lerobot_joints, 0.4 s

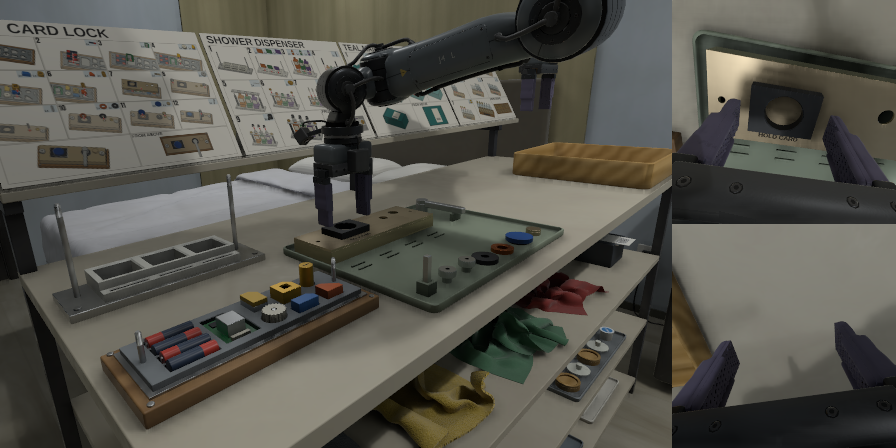R joints 76 60 -99 102 -71 -11 131, 428 -346 222, 0 0 -100, 0 100 0, 94. L joints 18 -9 6 67 61 -78 117, 488 264 65, 0 0 -100, -1 -100 0, 82. Torso joints 615. Base. Camera -42 778 271, 70 -65 -29, -69 -73 -3
{"right_j1.pos": 75.6, "right_j2.pos": 59.9, "right_j3.pos": -98.6, "right_j4.pos": 102.5, "right_j5.pos": -70.8, "right_j6.pos": -11.5, "right_j7.pos": 131.2, "right_grip.pos": 100, "left_j1.pos": 18.3, "left_j2.pos": -9.2, "left_j3.pos": 5.8, "left_j4.pos": 66.5, "left_j5.pos": 60.8, "left_j6.pos": -78.2, "left_j7.pos": 116.6, "left_grip.pos": 87, "t1.pos": 614.9, "forward.pos": 0.0, "left.pos": 0.0, "turn_left.pos": 0.0}

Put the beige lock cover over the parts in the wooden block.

{"right_j1.pos": 75.6, "right_j2.pos": 59.9, "right_j3.pos": -98.6, "right_j4.pos": 102.5, "right_j5.pos": -70.8, "right_j6.pos": -11.5, "right_j7.pos": 131.2, "right_grip.pos": 100, "left_j1.pos": 18.1, "left_j2.pos": -9.5, "left_j3.pos": 6.2, "left_j4.pos": 66.6, "left_j5.pos": 60.3, "left_j6.pos": -77.7, "left_j7.pos": 116.6, "left_grip.pos": 87, "t1.pos": 614.9, "forward.pos": 0.0, "left.pos": 0.0, "turn_left.pos": 0.0}
